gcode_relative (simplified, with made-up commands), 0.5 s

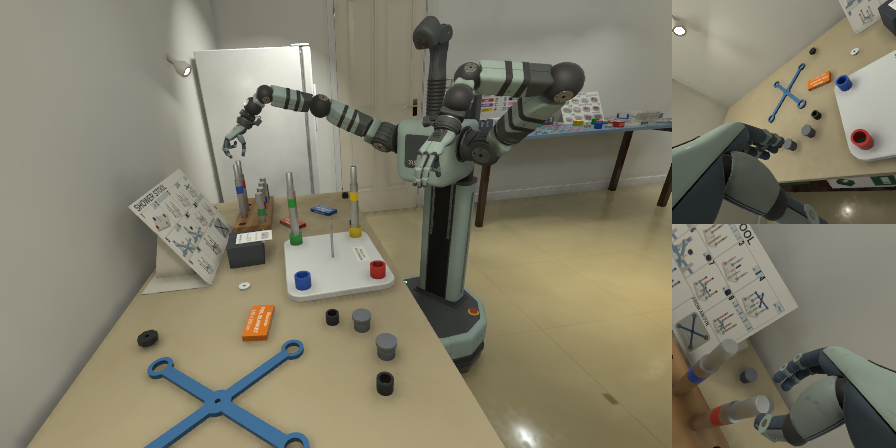R 562 -585 281, -1 0 -100, 93 -37 -1, 36, tips 12 15 104, 20 64 105, 5 64 105, -9 34 55. L 473 234 294, 0 0 -100, -100 0 0, 81, tips 13 10 103, 18 -89 104, 3 -89 105, -11 -90 102. Base. Camera 1181 650 521, -62 -67 -40, -72 70 -5

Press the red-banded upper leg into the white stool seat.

T1 G91 G1 X-0.5 Y-1.4 Z-40.4 A0.0 B0.0 C0.0 S34.5
T1 M100 (thumb) 0.0 0.9 0.0
T1 M100 (index) 0.0 -2.1 0.0
T1 M100 (middle) -0.6 -1.6 0.2
